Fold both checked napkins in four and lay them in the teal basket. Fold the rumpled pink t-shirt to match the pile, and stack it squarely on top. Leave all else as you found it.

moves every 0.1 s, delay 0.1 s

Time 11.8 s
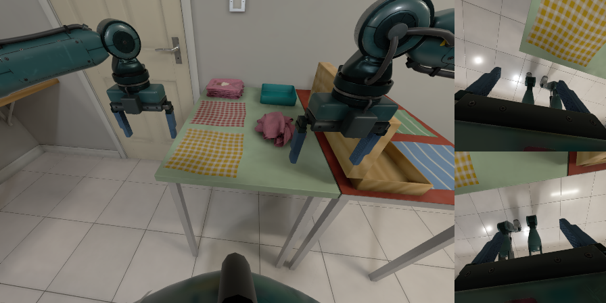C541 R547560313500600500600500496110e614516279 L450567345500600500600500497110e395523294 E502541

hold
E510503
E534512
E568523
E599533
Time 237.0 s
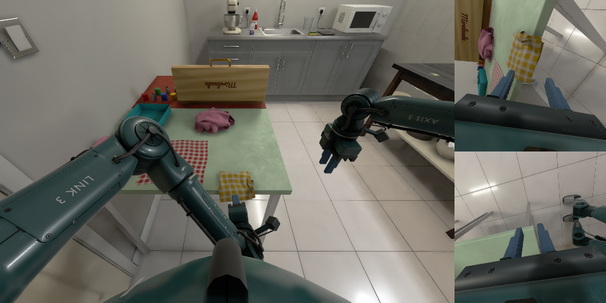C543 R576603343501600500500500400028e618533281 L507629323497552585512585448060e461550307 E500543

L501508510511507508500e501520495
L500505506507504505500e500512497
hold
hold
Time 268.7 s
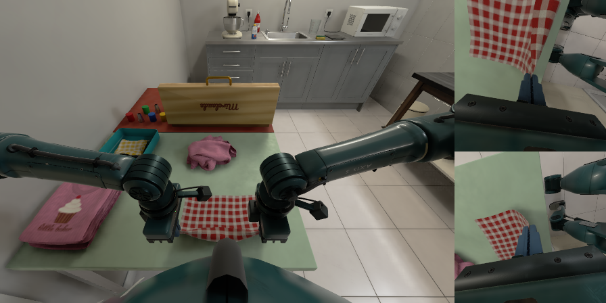C543 R522610295500600500501500400002e595536302 L468611295500600500501500400002e394540293 E500543

R500503519 L499503519
R500504519501500500500 L500503519
R500504519500500500500 L500504520
R500505520497500500500 L500505521497500500500
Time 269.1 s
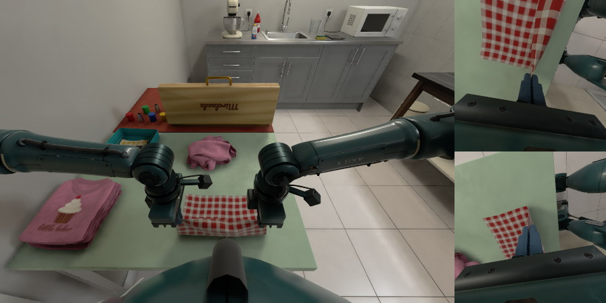C543 R522612303500600500501500400002e595537302 L468612303500600500501500400002e395541293 E500543

R500506522494500500500 L500506522493500500500
R500508523492500501500e495502503 L500508524492500500500
R501509524492500501500e491506504 L500509525492500500500
R501511524492500500500e489510505 L500511524492500500500
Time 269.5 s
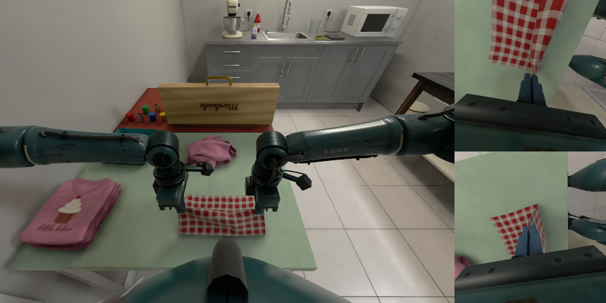C543 R522614312500600492501492400002e593538302 L468614313500600492501492400002e397542295 E500543

R500512523492500500500e489511505 L500512522492500500500
R500513521492500500500 L499513520492500500500
R500513518492500500500 L499513518492500500500
R501514515492500500500 L500514516492500500500
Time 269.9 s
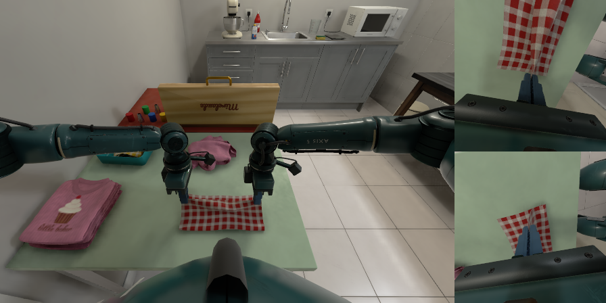C543 R521619322500598480501480402002e589543304 L468619322500598480500480402002e403546299 E500543

R500515513492500500500 L500515514493500500500
R500517512493500500500 L500516511493500500500
R500518510493500500500 L500517510492500500500
R501519508492500500500 L500519509492500500500
